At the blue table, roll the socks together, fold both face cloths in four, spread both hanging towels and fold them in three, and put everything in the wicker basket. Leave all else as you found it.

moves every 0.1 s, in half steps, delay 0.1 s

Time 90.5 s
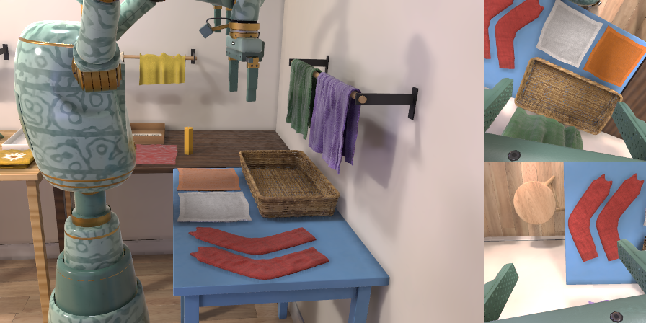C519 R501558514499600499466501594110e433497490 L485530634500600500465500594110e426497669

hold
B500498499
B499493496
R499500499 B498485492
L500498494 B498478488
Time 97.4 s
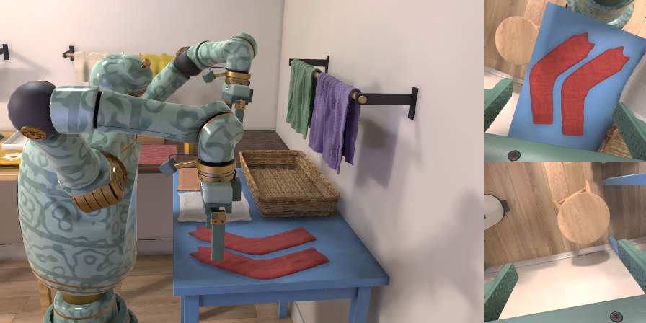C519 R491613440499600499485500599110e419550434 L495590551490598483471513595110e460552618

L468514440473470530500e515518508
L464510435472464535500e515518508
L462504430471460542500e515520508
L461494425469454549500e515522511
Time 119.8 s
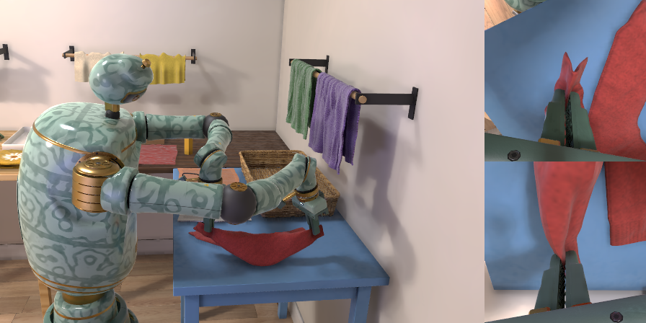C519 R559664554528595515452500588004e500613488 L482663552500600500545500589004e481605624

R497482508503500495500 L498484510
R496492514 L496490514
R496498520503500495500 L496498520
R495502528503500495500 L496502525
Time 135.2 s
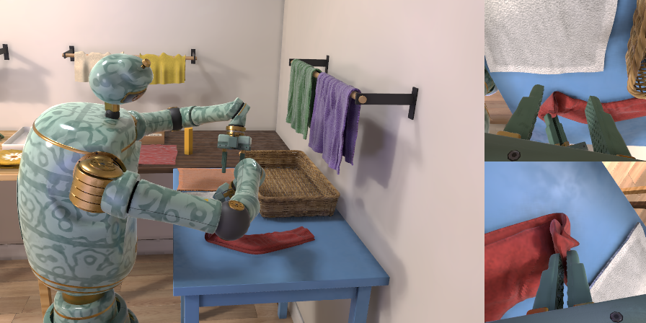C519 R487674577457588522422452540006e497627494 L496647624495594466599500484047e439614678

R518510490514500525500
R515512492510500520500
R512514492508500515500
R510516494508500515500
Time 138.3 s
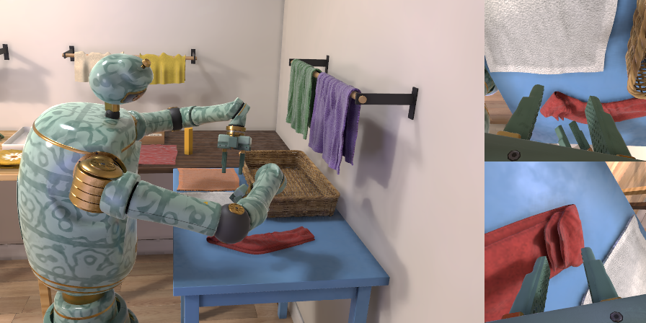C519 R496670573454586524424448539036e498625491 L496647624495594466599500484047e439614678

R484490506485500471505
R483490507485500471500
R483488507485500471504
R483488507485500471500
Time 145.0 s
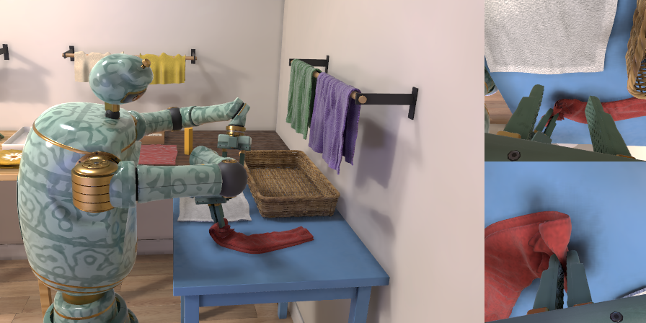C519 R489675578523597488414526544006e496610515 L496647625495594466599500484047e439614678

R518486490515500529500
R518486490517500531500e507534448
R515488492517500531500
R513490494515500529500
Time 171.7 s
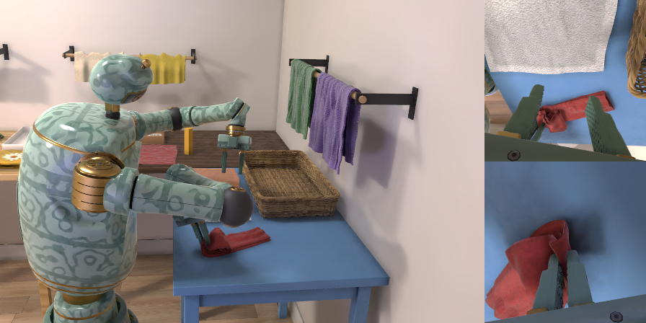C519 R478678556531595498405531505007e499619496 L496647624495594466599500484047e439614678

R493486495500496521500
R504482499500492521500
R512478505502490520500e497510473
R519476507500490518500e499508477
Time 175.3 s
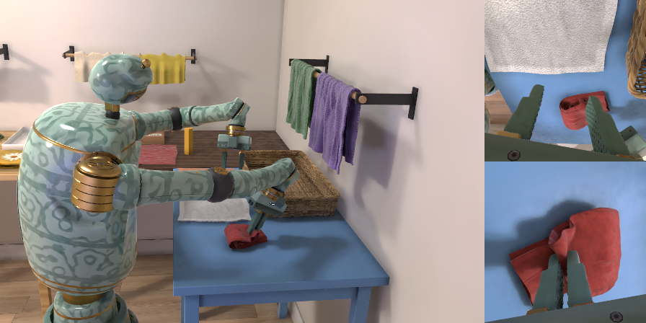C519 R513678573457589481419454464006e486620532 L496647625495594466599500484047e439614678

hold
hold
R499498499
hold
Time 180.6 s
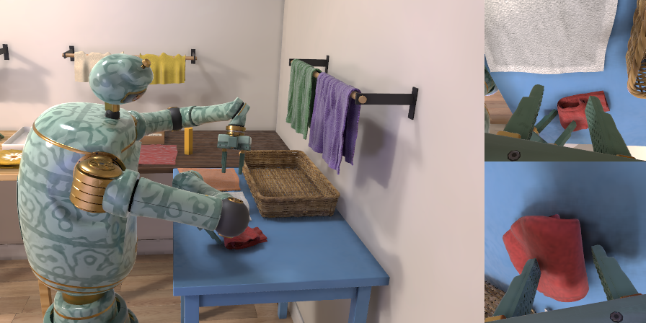C519 R497679569557581512420558483053e497627497 L496647624495594466599500484047e439614678

R510502502500500500491
hold
R500502500500500500490
R499502499500500500490
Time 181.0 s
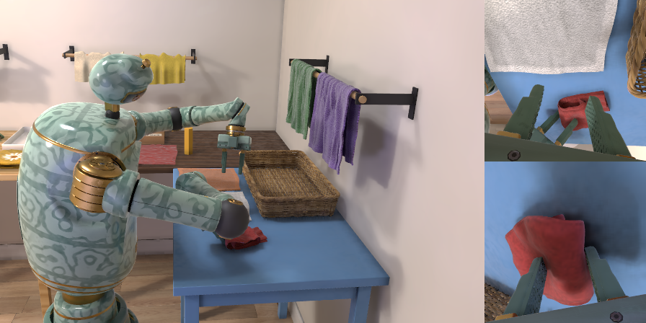C519 R499679569557581512420558483034e497627497 L496647624495594466599500484047e439614678

R500504500500500500492
hold
R500502500
R500500500500500500491
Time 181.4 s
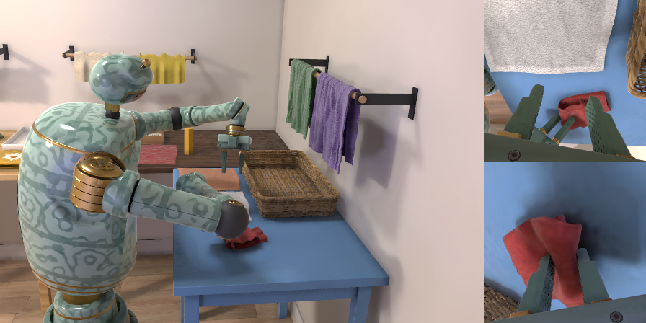C519 R499680569557582511420558483026e497628497 L496647624495594466599500484047e439614678

hold
R500502500500500500492
hold
hold
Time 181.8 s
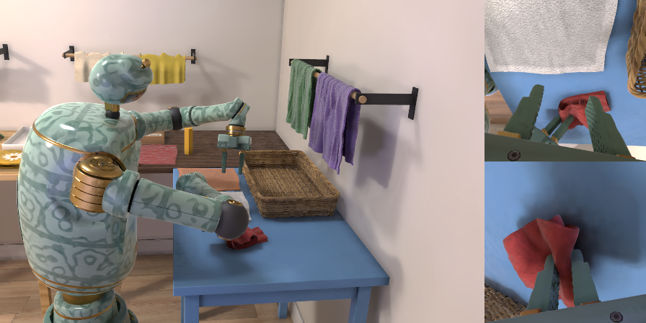C519 R499680569557582511420558483014e497628497 L496647624495594466599500484047e439614678

R499500499500500500494
R499500499500500500494
hold
hold
hold
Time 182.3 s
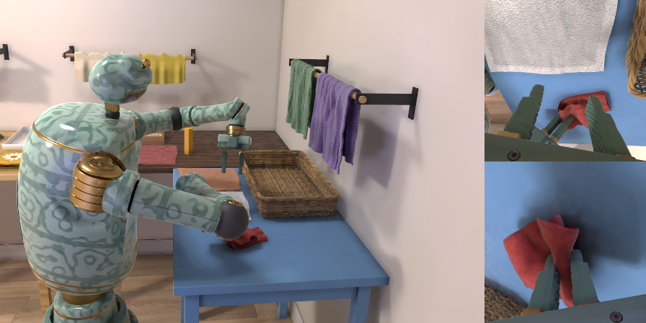C519 R499680569557581511420558483013e497628497 L496647624495594466599500484047e439614678

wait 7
R493502498498500507500
R485502495499500514500
R474500488497500518500
R465500485496502517500
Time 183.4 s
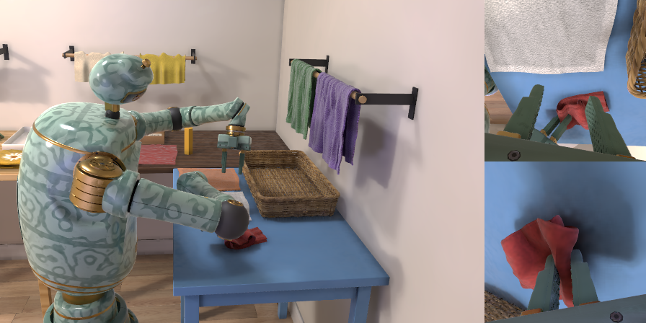C519 R497680569552585511417553482013e497628497 L496647625495594466599500484047e439614678

R457498482496502517500e500498494
R453498480496500517500
R452498479497500518500
R455496479496502520500
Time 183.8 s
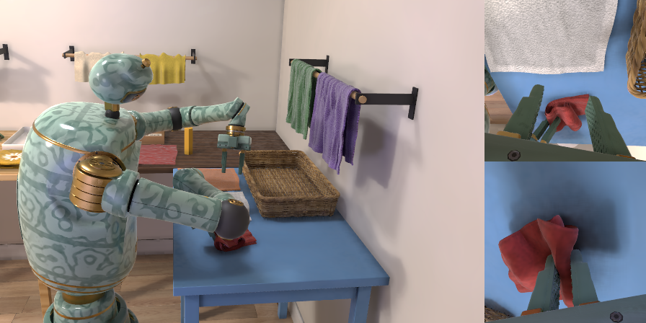C519 R488680565542590509412543482013e497627495 L496647624495594466599500484047e439613678

R457494482496502520500
R461494483496500517500
R470492487496500517500
R478490490496500517500
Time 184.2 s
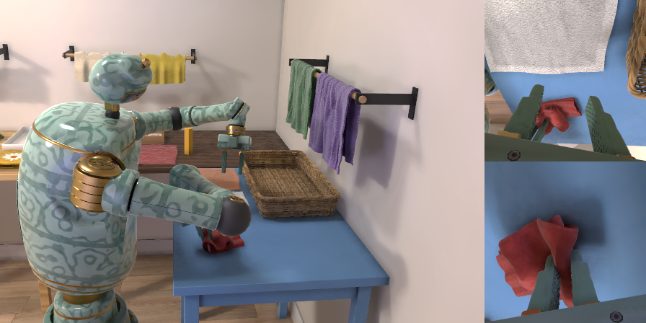C519 R479678561529596506406530481013e498624494 L496647624495594466599500484047e439613678

R492486497497498518500
R501484499496496520500
R510478502496494520500
R515474505496494517500e502496493
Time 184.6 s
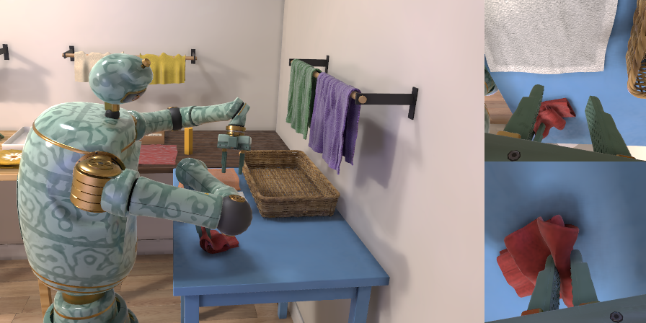C519 R479676560517598504404518479013e499623492 L496647624495594466599500484047e439613678

R518474508496494517500
R521478508496494520500
R524480509493492522500
R524482509493492525500
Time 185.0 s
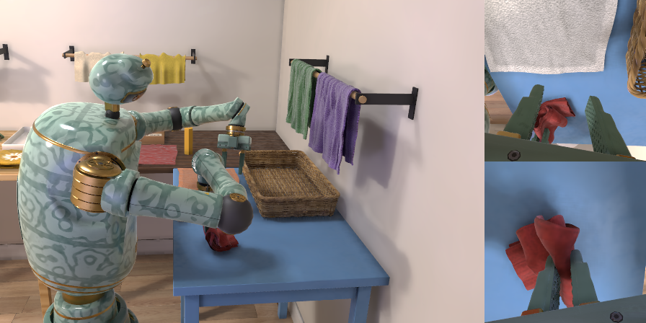C519 R483671562503600501404503474013e499621491 L496647624495594466599500484047e439614678

R523482511493490525500
R528484513491490526500
R528486513493490528500
R530490513494492527500
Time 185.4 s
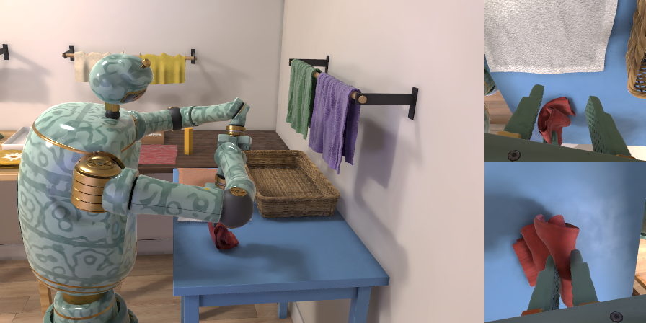C519 R489668564484599494407483468012e499619495 L496647624495594466599500484047e439614678

R532494515493492519500
R533498513493490514500
R535502515495490510500
R534504518496490511500
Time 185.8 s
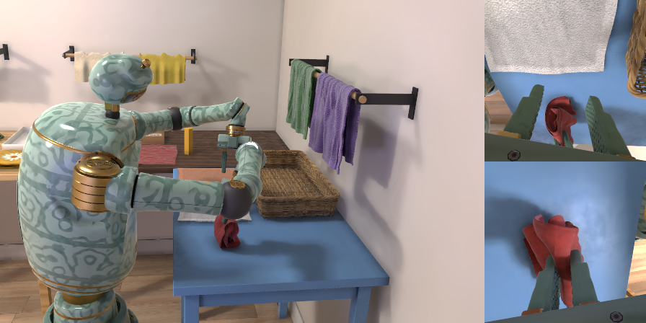C519 R495667567471595487413468463012e499617502 L496647625495594466599500484047e439614678

R532504517496490511500
R530504516495490510500
R529508515497492505500
R529514515499494501500
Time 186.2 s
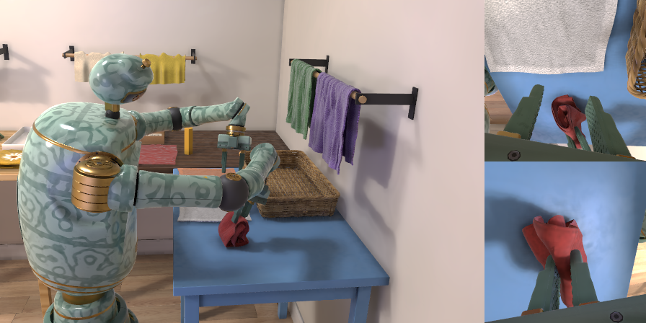C519 R503668571464591482419460458012e496616514 L496647625495594466599500484047e439614678

R529518515500494497500
R526520514500494497500
R521516511501494499500
R514512509501494499500
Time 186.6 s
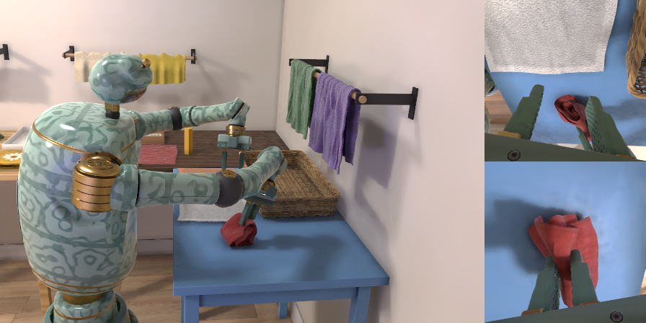C519 R509672574465592480421460454012e492618522 L496647625495594466599500484047e439614678

hold
hold
hold
R500506500
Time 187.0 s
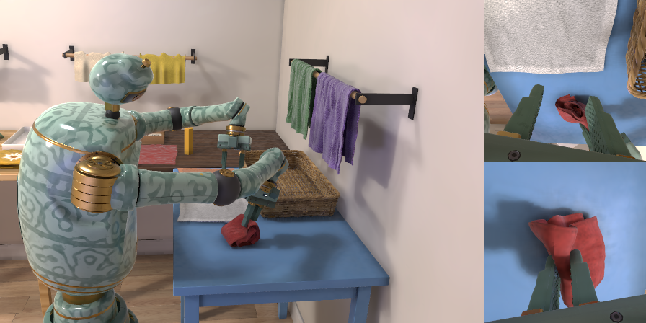C519 R509673575466592480421461453012e491618523 L496647624495594466599500484047e439614678

R503512500
R503514500
R501512501500498500508
hold
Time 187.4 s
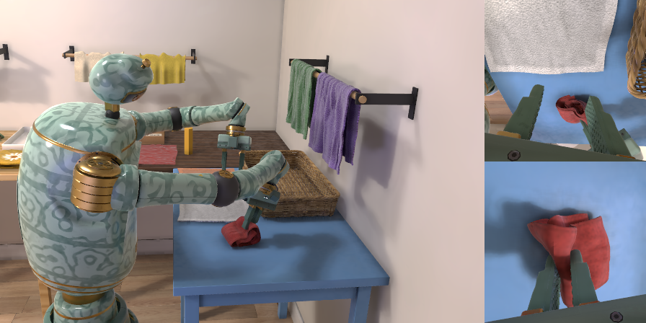C519 R510675575466592480421460453013e491619524 L496647625495594466599500484047e439614678

R500500500500500500510
R499498499500500500507
R497496497500500500508
R497494497
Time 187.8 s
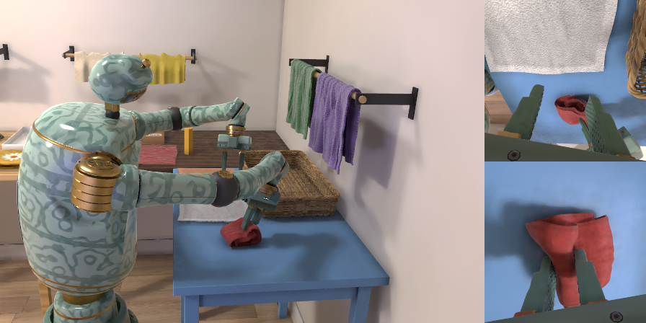C519 R510676575466592480422460452026e490620525 L496647624495594466599500484047e439614678

R499492499500500500503
R500488500502502496500
R504480502505502490504
R505470503506502489500
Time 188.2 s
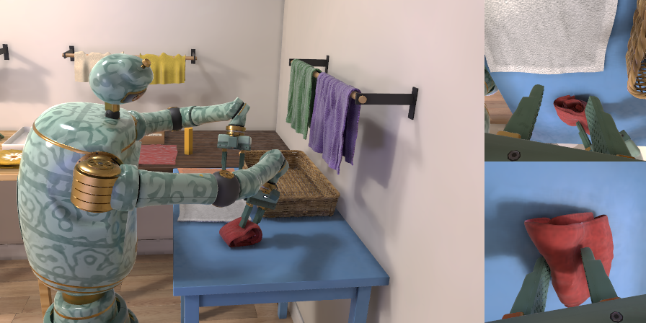C519 R510674575467593481420462453039e491619524 L496647625495594466599500484047e439614678

R505464503506502489503
R505464503506502489500
R504466502506502489513
R500474500506502489500
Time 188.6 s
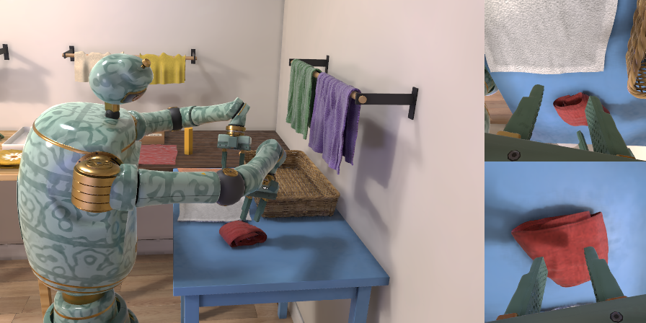C519 R512666576476596486417472452055e495615518 L496647625495594466599500484047e439614678

R496480498507502486512
R490484495507504486500
R482486492508504488513e511506464
R479486489508504488500
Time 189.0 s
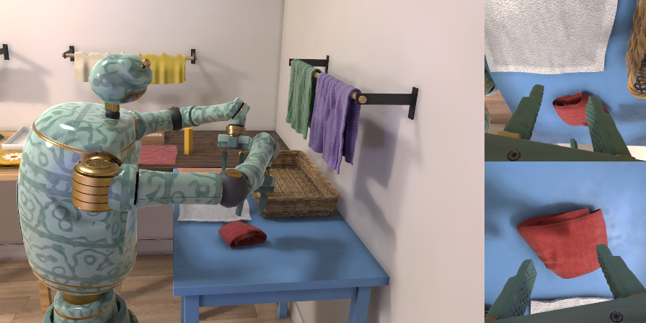C519 R511663575484598491414482453079e496614512 L496647625495594466599500484047e439614678

R478488490507504486512
R479490492505504488500
R482492492505504488513
R486492493508502488500
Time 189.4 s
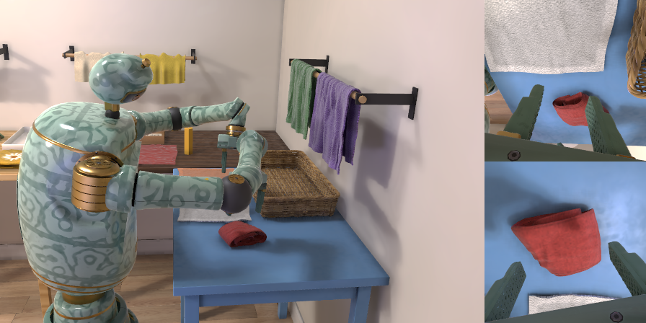C519 R506661574494600496411493455104e498615505 L496647625495594466599500484047e439613678

R490494495508502488500
R495496497505502493500
hold
hold
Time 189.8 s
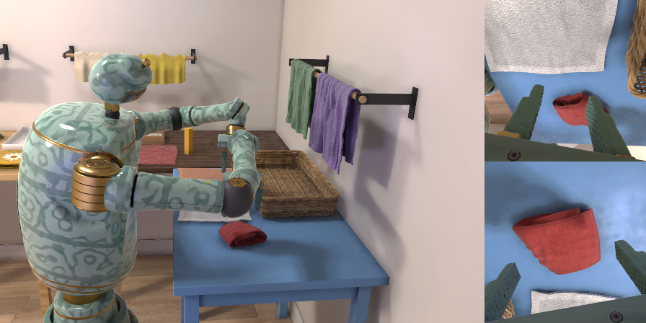C519 R505660573501600501410501456105e499615501 L496647624495594466599500484047e439613678

hold
hold
R495506507500492500500
R493514514500486500503
R489524521499484499500
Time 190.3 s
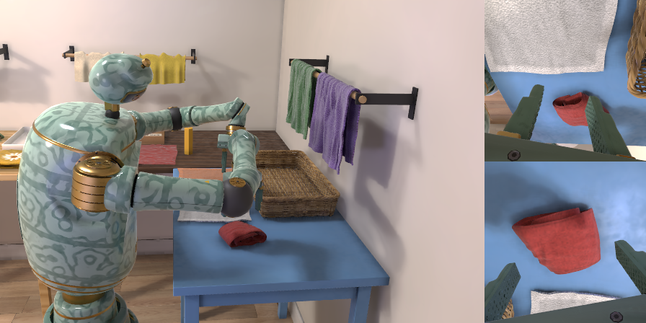C519 R504661574500600501412501453105e499616502 L496647624495594466599500484047e439613678

R487530525499482499500
R489532523500482500500
R493534517500484500500
R497536508501490499500
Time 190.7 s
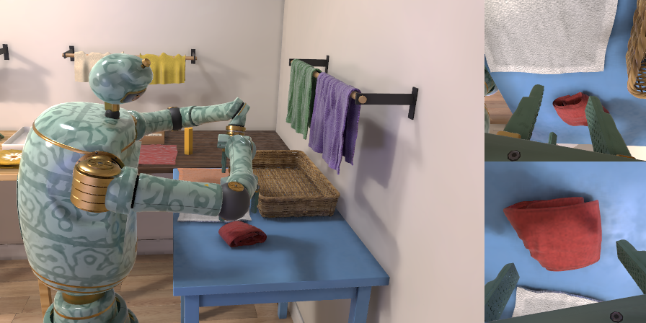C519 R502666578501600500418500443108e497620506 L496647625495594466599500484047e439613678

R497540503
R497542500
R499544499
R500542500e489538499
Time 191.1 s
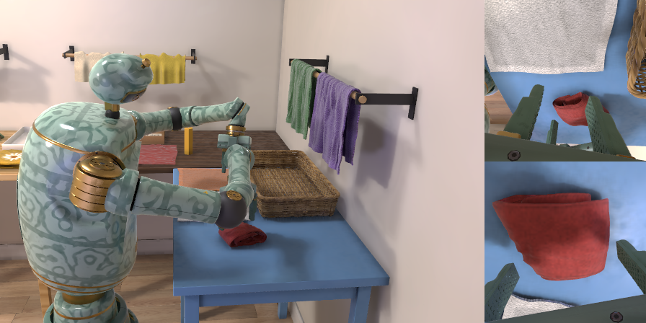C519 R502676579501600500420501440108e495628507 L496647624495594466599500484047e439613678

R500538500
R499528499
R499518499
R499510499
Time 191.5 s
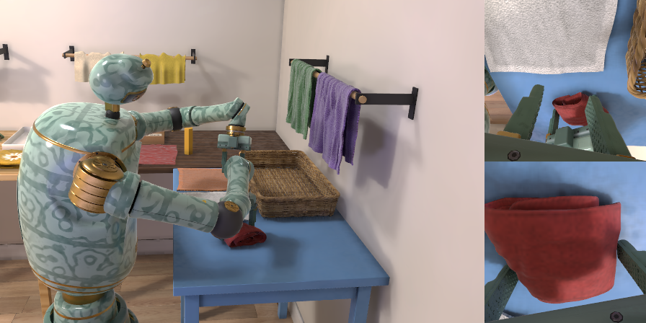C519 R502683579501600500420501440108e493634507 L496647625495594466599500484047e439614678

hold
hold
R499498501500500500492
hold
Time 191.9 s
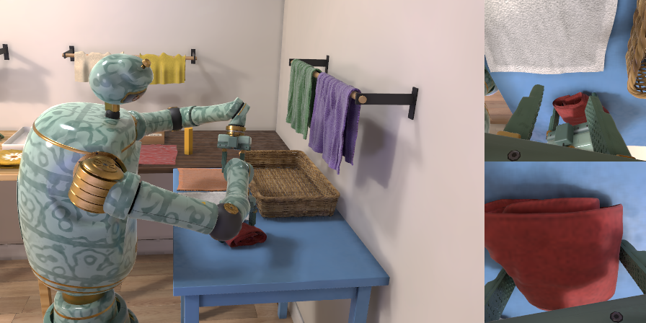C519 R502684579501600500420501440106e493634507 L496647625495594466599500484047e439614678

hold
hold
R499498499500500500490
hold
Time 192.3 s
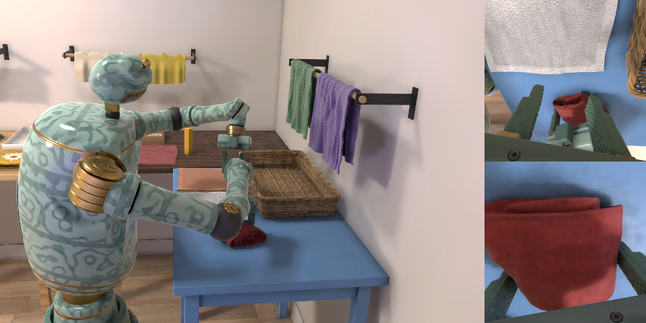C519 R502684579501600500420501440090e493634507 L496647624495594466599500484047e439614678

hold
hold
R500500500500500500490
hold
hold
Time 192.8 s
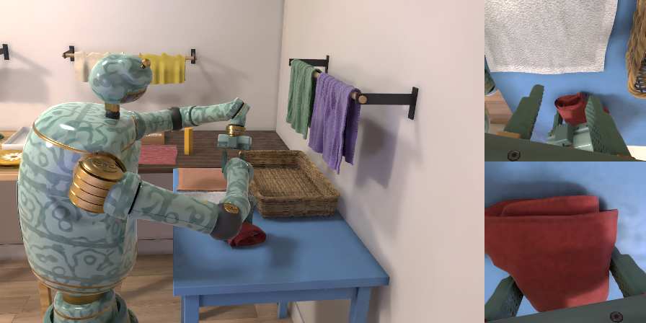C519 R502684579501600500420501440080e493634507 L496647624495594466599500484047e439614678

hold
R499498499500500500490
hold
hold
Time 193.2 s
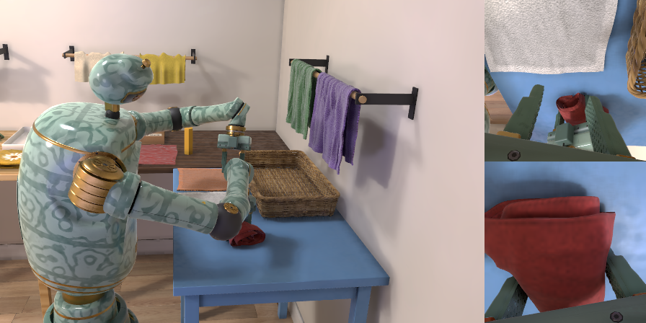C519 R502684579501600500420501440070e493634507 L496647624495594466599500484047e439614678

hold
R500500500500500500490
hold
hold
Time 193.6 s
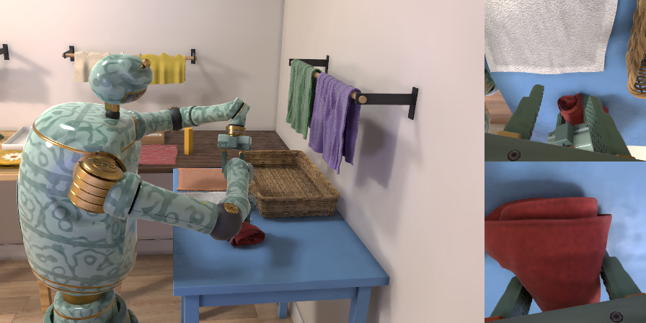C519 R502684579501600500420501440060e493634507 L496647624495594466599500484047e439614678

hold
R497498500500500500490
R497498500500500500490
hold
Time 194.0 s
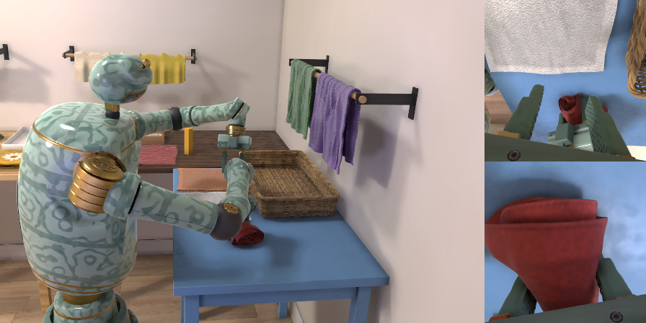C519 R502684579501600500420501440051e493634507 L496647624495594466599500484047e439614678

R500500500
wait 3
R500498500500500500490
R500498500500500500490
R499498499500500500497
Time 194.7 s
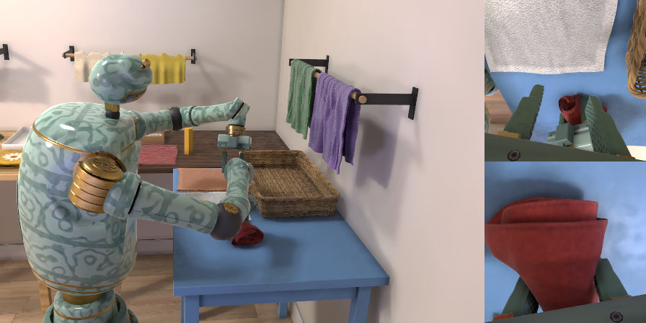C519 R502684579500600500420501440041e493634507 L496647624495594466599500484047e439614678

R499500499
R499500499500500500490
R500500500500500500490
hold
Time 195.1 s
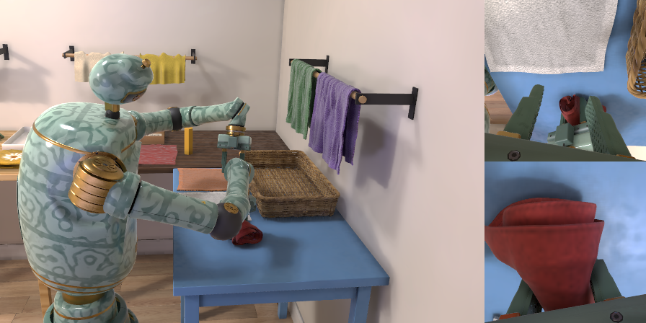C519 R502684579500600500420500440034e493634507 L496647624495594466599500484047e439614678

hold
R497500500500500500490
R497500500500500500490
R500498500
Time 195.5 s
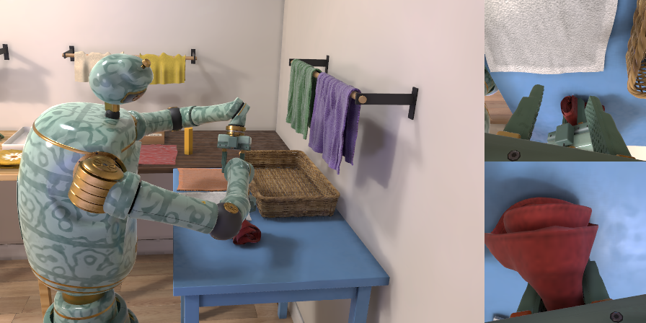C519 R502684579500600500420500440026e493634507 L496647624495594466599500484047e439614678

R500492500500504500500
R499484499500508500500
R497474497500510500500
R499464496500510500503
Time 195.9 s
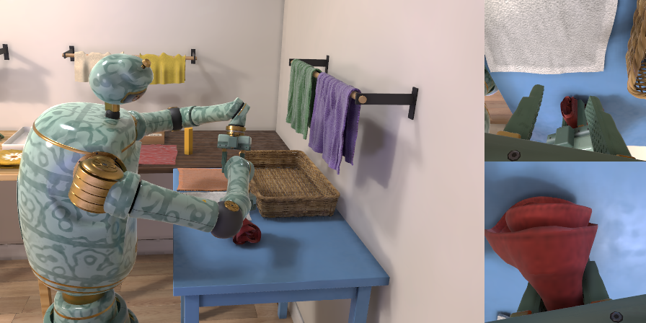C519 R502681579500600500418500443026e494632507 L496647624495594466599500484047e439614678

R500458494500510500500
R498458494500510500497
R499460493500508500500
R500464494500510500500
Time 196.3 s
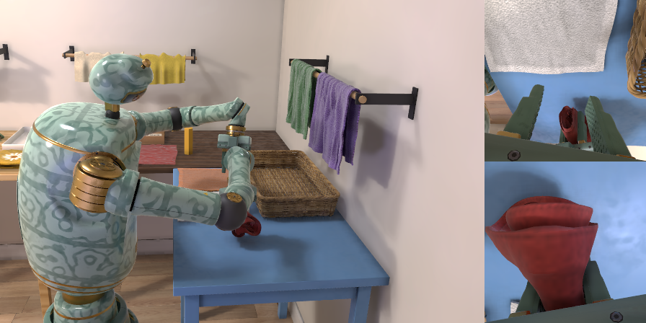C519 R502673578501600500414501449027e496625505 L496647624495594466599500484047e439614678

R502470493500518500500
R504474489501528499500
R507476483503532500500
R508476479503532500500
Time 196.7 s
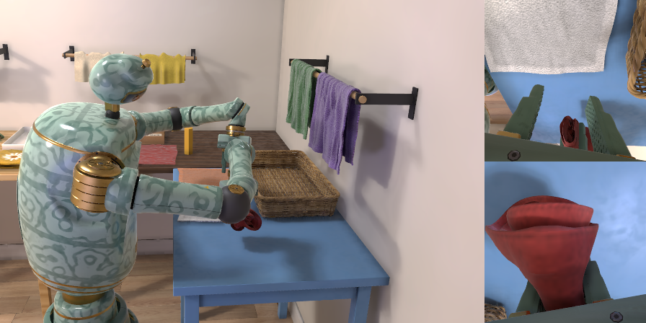C519 R503667576501600501407502462027e498621504 L496647625495594466599500484047e439614678

R512476474501532501500
R513478470501532501500e506484471
R515478465501530499500
R515480463501530499500
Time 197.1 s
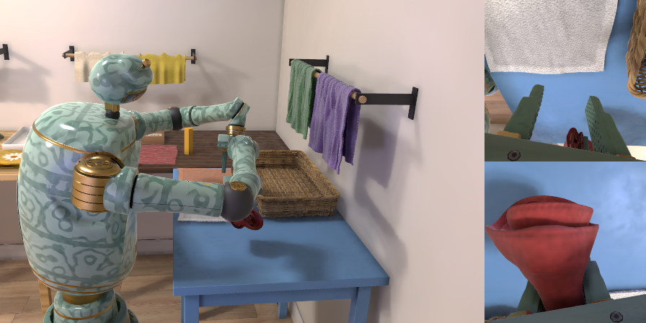C519 R506662569502600502401502487027e500616496 L496647625495594466599500484047e439614678

R517478461501532499500
R518478460501532501500
R520480459501532501500
R520480456503532500500
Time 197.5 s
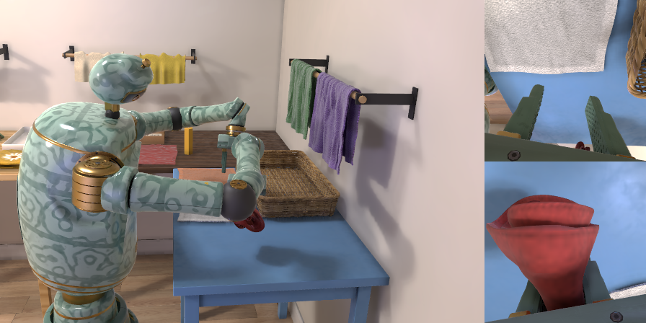C519 R509659562502600503400502508027e500612490 L496647625495594466599500484047e439614678

R520482456501530499500
R518482457501530499500
R518484460501532501500
R518484460501532501500
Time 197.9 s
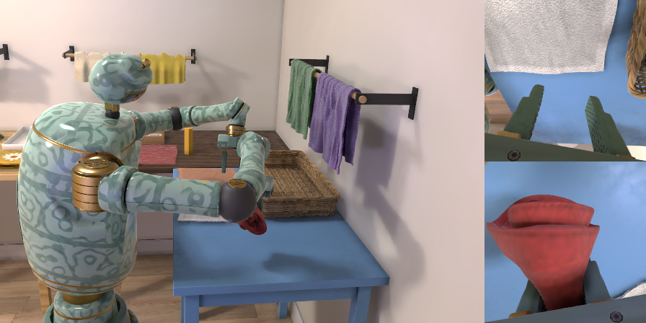C519 R514655552504600504406502534027e500607478 L496647624495594466599500484047e439614678

R519486462501530499500
R516488464501532499500e493494468
R515488468503532500500
R512490471501532501500
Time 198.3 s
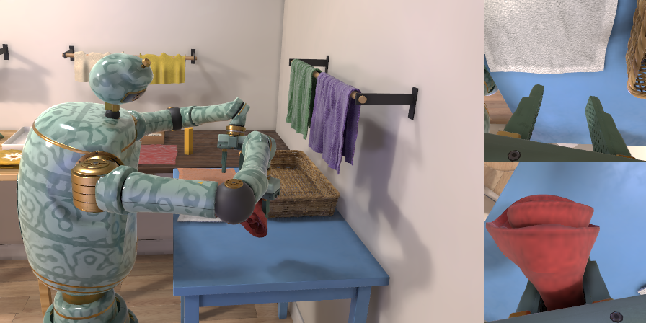C519 R518652545505600505415502552027e499605473 L496647624495594466599500484047e439613678

R510492475500532500500
R508492479501532499500
R507494486503532500500
R505496490503528500500
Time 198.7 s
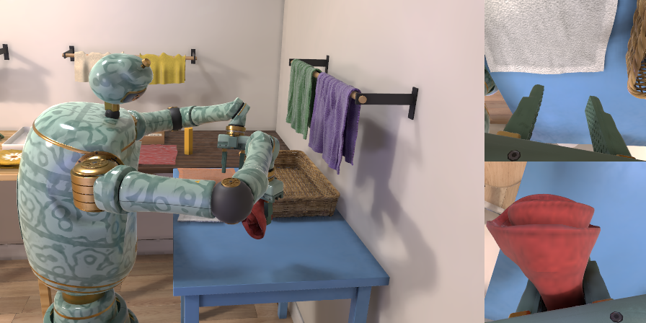C519 R520651540507600505429501570027e498603468 L496647624495594466599500484047e439613678

R502498496500518500500
hold
hold
hold
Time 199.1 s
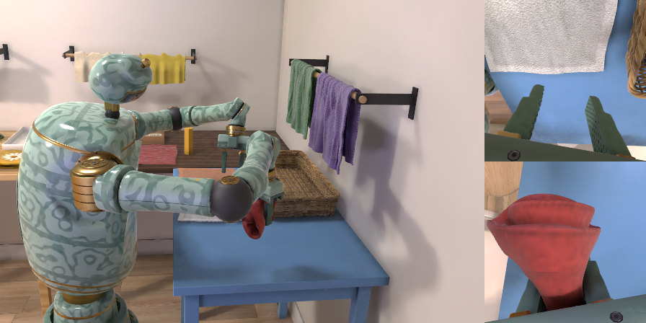C519 R520651540507600505437501578027e497601467 L496647624495594466599500484047e439613678

hold
B500501500
B500502500
B500504500
B500506500
B500507500
